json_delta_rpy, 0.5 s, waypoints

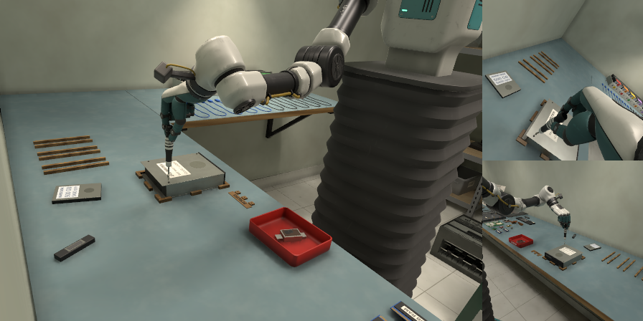R 569 -258 963, 1 -14 -99, -6 -99 14, 2, tips 22 37 124, 18 63 126, 6 45 63, -10 43 56, -21 38 54. Base. Camera 968 363 1226, -65 -65 -40, -73 67 9

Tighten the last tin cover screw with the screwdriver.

{"arm": {"position": {"x": -1.6, "y": -7.2, "z": 3.9}, "rotation": {"roll": 0.2, "pitch": -0.1, "yaw": 51.3}, "grip": 0.00, "thumb": {"thumb_x": 0.3, "thumb_y": 21.4, "thumb_z": -8.8}, "index": {"index_x": 2.0, "index_y": -23.3, "index_z": -9.2}, "middle": {"middle_x": 0.0, "middle_y": -0.8, "middle_z": 0.8}, "ring": {"ring_x": -0.2, "ring_y": 0.1, "ring_z": -0.3}, "little": {"little_x": 0.9, "little_y": 0.3, "little_z": -0.1}}}
